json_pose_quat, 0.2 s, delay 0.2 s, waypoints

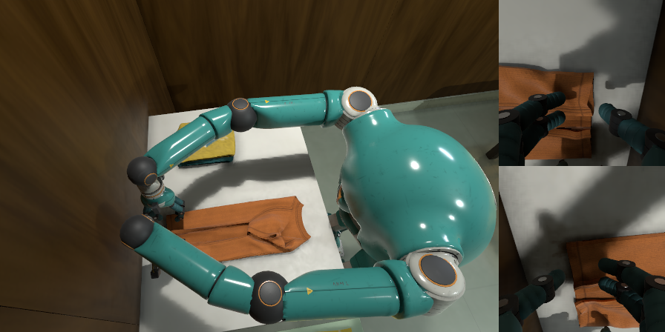R 674 -67 837, 0 9 -100, -100 1 0, 36, tips 0 -27 146, 12 26 146, -12 26 147. L 673 42 838, 0 -9 -100, 100 -3 0, 36, tips 0 27 146, 12 -26 147, -12 -26 147. Base. Camera 451 292 1660, -5 -52 -85, -99 13 -2
{"right": {"position": [0.674, -0.067, 0.837], "rotation": [0.033, -0.702, 0.711, 0.032], "gripper": 0.036, "thumb": [0.000, -0.027, 0.146], "index": [0.012, 0.026, 0.146], "middle": [-0.012, 0.026, 0.147]}, "left": {"position": [0.673, 0.042, 0.838], "rotation": [0.031, 0.716, 0.697, -0.031], "gripper": 0.036, "thumb": [0.000, 0.027, 0.146], "index": [0.012, -0.026, 0.147], "middle": [-0.012, -0.026, 0.147]}, "base": [0.000, 0.000, 0.000]}

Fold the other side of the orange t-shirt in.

{"right": {"position": [0.678, -0.065, 0.809], "rotation": [0.015, -0.700, 0.712, 0.048], "middle": [-0.012, 0.025, 0.146]}, "left": {"position": [0.676, 0.040, 0.810], "rotation": [0.013, 0.715, 0.697, -0.048], "gripper": 0.035}}
